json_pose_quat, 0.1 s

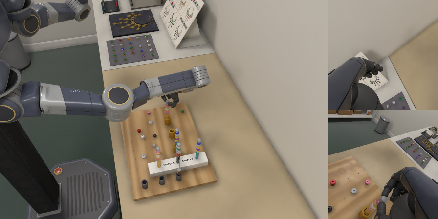R 572 -59 148, -15 -4 -99, -41 91 3, 3, tips 18 33 107, 19 58 109, 6 43 74, -10 41 66, -21 39 59. L 505 339 417, 0 0 -100, -100 0 0, 96, tips 15 12 123, 21 -106 124, 4 -106 125, -13 -107 122, -28 -104 102. Base. Camera 390 -814 974, 15 65 -74, 97 -23 -1
{"right": {"position": [0.572, -0.059, 0.148], "rotation": [0.078, 0.208, -0.975, 0.004], "gripper": 0.003, "thumb": [0.018, 0.033, 0.107], "index": [0.019, 0.058, 0.109], "middle": [0.006, 0.043, 0.074], "ring": [-0.010, 0.041, 0.066], "little": [-0.021, 0.039, 0.059]}, "left": {"position": [0.505, 0.339, 0.417], "rotation": [0.001, 0.707, -0.707, -0.001], "gripper": 0.096, "thumb": [0.015, 0.012, 0.123], "index": [0.021, -0.106, 0.124], "middle": [0.004, -0.106, 0.125], "ring": [-0.013, -0.107, 0.122], "little": [-0.028, -0.104, 0.102]}, "base": [0.000, 0.000, 0.000]}

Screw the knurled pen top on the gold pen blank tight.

{"right": {"gripper": 0.001, "thumb": [0.018, 0.035, 0.104], "index": [0.019, 0.055, 0.105], "middle": [0.006, 0.044, 0.072], "ring": [-0.010, 0.041, 0.064], "little": [-0.021, 0.039, 0.057]}}
